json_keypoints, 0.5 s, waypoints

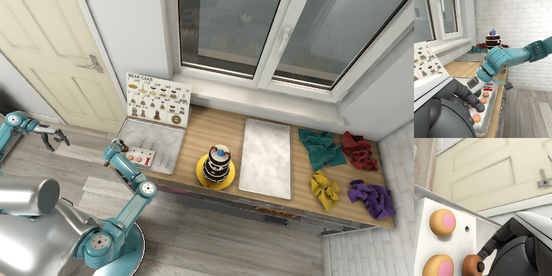R 558 81 51, 35 -22 -91, 52 86 -1, 15, tips 15 25 124, 15 65 126, 7 44 68. L 364 293 220, -37 -55 -75, -72 68 -14, 44, tips 15 -6 124, 15 -87 126, 6 -44 75. Base. Camera 195 -552 1263, 47 15 -87, 42 -91 7
{"right": {"points": [516.0, 107.6, 159.9, 549.4, 66.4, 50.9, 567.3, 96.1, 50.7], "thumb": [15.0, 24.8, 124.3], "index": [14.8, 65.4, 125.9], "middle": [6.7, 43.7, 67.8]}, "left": {"points": [408.2, 358.2, 309.9, 340.6, 314.5, 215.3, 386.5, 270.9, 224.3], "thumb": [15.3, -6.5, 124.3], "index": [15.4, -86.9, 125.5], "middle": [6.1, -44.0, 74.5]}, "base": [0.0, 0.0, 0.000]}

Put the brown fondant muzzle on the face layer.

{"right": {"points": [515.8, 48.2, 206.2, 552.7, 23.7, 94.2, 566.0, 38.7, 97.1], "thumb": [15.3, 31.0, 122.8], "index": [15.3, 59.7, 124.7], "middle": [6.6, 43.7, 67.6]}, "left": {"points": [408.1, 358.4, 309.8, 340.6, 314.8, 215.2, 386.6, 271.0, 224.2], "thumb": [14.6, -5.8, 125.0], "index": [15.0, -87.0, 124.7], "middle": [6.1, -44.1, 74.5]}, "base": [0.1, 0.0, 0.000]}
